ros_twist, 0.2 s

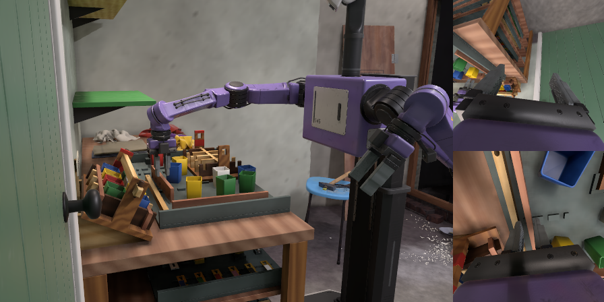R 673 -202 82, 0 0 -100, -100 -4 0, 24. L 340 446 210, 52 -24 -82, 42 91 0, 94. Base. Camera 920 1124 470, -34 -91 -23, -94 35 1

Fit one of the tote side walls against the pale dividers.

right_twist: {linear: {x: -0.005, y: -0.001, z: -0.075}, angular: {x: 0.00, y: 0.00, z: 0.00}}
right_gripper: {position: 0.024}
left_twist: {linear: {x: 0.000, y: 0.000, z: 0.000}, angular: {x: 0.00, y: 0.00, z: 0.00}}
left_gripper: {position: 0.094}
cmd_vel: {linear: {x: 0.000, y: 0.000}, angular: {z: 0.00}}
